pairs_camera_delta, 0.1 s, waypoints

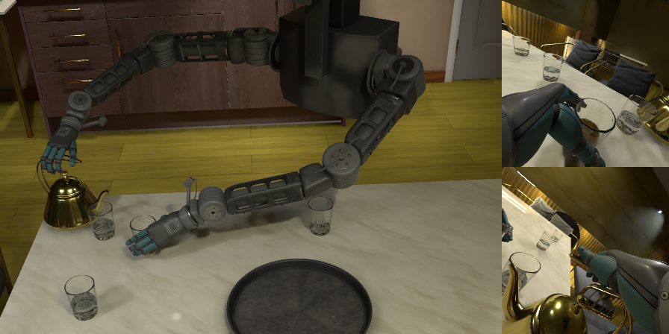R -546 19 1849, -12 99 12, -16 10 -98, 0, tips 64 96 80, 23 80 105, 5 84 112, -13 78 106. L -288 185 1753, -58 29 76, 64 -42 65, 96, tips 15 9 124, 21 -102 125, 4 -102 125, -12 -103 122. Camera 1122, -4 -85 -52

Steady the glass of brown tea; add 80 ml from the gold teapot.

R: position x=+0 y=+0 z=+0 rotation rx=+0.0 ry=+0.0 rz=+0.1 grip=+1 thumb thumb_x=+1 thumb_y=+0 thumb_z=-1 index index_x=+0 index_y=+1 index_z=+1 middle middle_x=+0 middle_y=+0 middle_z=+0 ring ring_x=+0 ring_y=-1 ring_z=+0 | L: position x=-1 y=+1 z=-1 rotation rx=+0.1 ry=+0.1 rz=-0.1 grip=-1 thumb thumb_x=+0 thumb_y=+0 thumb_z=+0 index index_x=+0 index_y=+0 index_z=+0 middle middle_x=+0 middle_y=+0 middle_z=+0 ring ring_x=+0 ring_y=+0 ring_z=+0
